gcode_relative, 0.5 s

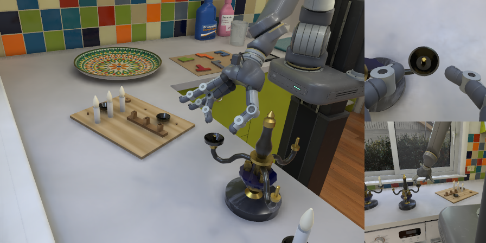R 581 239 196, 61 29 -74, 41 -91 -2, 54, tips 0 -40 176, 30 121 160, 0 37 178, -30 123 158. Camera 1015 836 609, -40 -76 -50, -90 44 5

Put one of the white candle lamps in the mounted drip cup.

G91 G1 X10.7 Y-69.2 Z-3.7 A0.3 B-1.1 C-5.8 S34.6
M100 (thumb) 0.0 4.5 -0.4
M100 (index) 0.0 -1.4 1.2
M100 (middle) 0.0 -6.7 -0.9
M100 (ring) 0.0 -1.5 0.3
